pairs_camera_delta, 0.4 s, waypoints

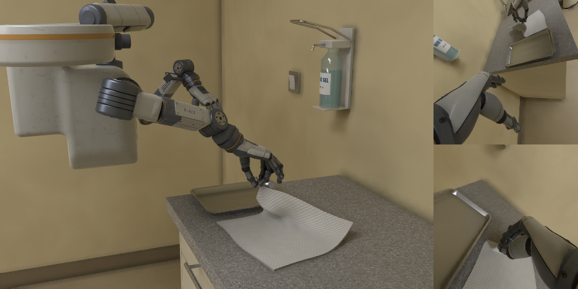R 112 101 1262, 16 94 29, 92 -25 29, 0, tips 20 39 125, 21 52 123, 5 49 121, -12 95 122, -27 94 107. L -45 -72 1680, 2 97 26, -77 -15 62, 96, tips 15 12 123, 21 -106 124, 4 -106 125, -13 -107 122, -28 -104 102. Camera 532, -1 -97 -26

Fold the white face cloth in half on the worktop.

R: position x=-47 y=+38 z=-2 rotation rx=+2.3 ry=+2.7 rz=-3.3 grip=+1 thumb thumb_x=+1 thumb_y=+4 thumb_z=-1 index index_x=-1 index_y=-5 index_z=-2 middle middle_x=+0 middle_y=+1 middle_z=+1 ring ring_x=+0 ring_y=+0 ring_z=+0 little little_x=+0 little_y=+0 little_z=+0 | L: position x=+0 y=+0 z=+0
